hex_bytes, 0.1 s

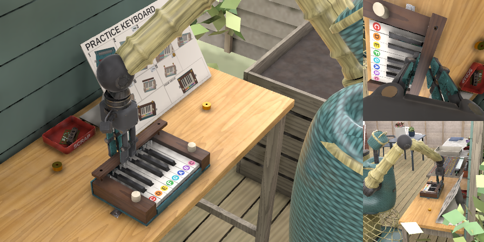R -150 955 1128, 0 100 1, -80 0 60, 27. Camera 1049, 0 61 79, 100 0 0

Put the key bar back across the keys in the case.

8037FD81C800800800FFF
